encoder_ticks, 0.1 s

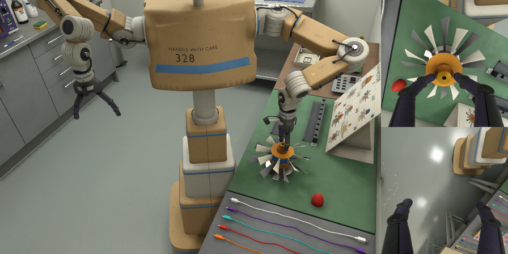R joints -15 131 20 133 -61 28 63, 272 -385 1167, 0 0 -100, 0 100 0, 126, tips 0 -74 146, 0 74 147. L joints 73 52 -108 129 -71 -28 164, 227 303 917, 0 0 -100, -100 0 0, 36, tips 0 26 146, 0 -26 147. Torso joints 639. Base. Camera 1166 -28 1809, -77 -3 -63, 2 100 -8
1878,3542,2274,3559,1358,2366,2767,126,0,-74,146,0,74,147,2880,2639,820,3516,1237,1734,3914,36,0,26,146,0,-26,147,639,0,0,2048

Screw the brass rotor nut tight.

1878,3542,2274,3559,1358,2366,2767,126,0,-74,146,0,74,147,2880,2639,820,3516,1237,1734,3911,28,0,21,146,0,-20,147,639,0,0,2048
